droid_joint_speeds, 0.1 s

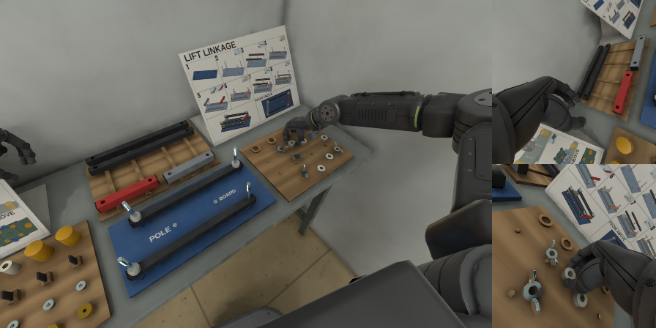R joints 94 63 -120 84 102 -26 -11, 572 -359 23, 0 0 -100, 91 42 0, 16, tips 12 24 104, 20 53 106, 5 52 105, -8 34 52, -17 33 47. L joints 129 70 -123 112 88 -54 24, 516 289 223, 0 0 -100, -95 32 0, 27, tips 12 -19 105, 20 -59 105, 6 -59 106, -8 -34 55, -17 -32 50. Torso joints 655. Base. Head -20 50. Camera 126 -27 541, 60 -22 -77, -34 -94 0

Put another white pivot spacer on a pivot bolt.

[0.51, 0.30, 0.04, 0.77, -0.44, -0.47, 0.43, 0.99, 0.000, 0.000, 0.000, 0.000, 0.000, 0.000, 0.000, 0.000, 0.000, 0.000, 0.000, 0.000, -0.008, 0.000, -0.011, 0.00, 0.01, 0.00, 0.01, 0.00, 0.00, 0.00, 0.67, 0.000, 0.000, 0.000, 0.000, 0.000, 0.000, 0.000, 0.000, 0.000, 0.000, 0.000, 0.000, 0.000, 0.000, 0.000, 0.000, 0.000, 0.000, 0.00, 0.00, 0.00]
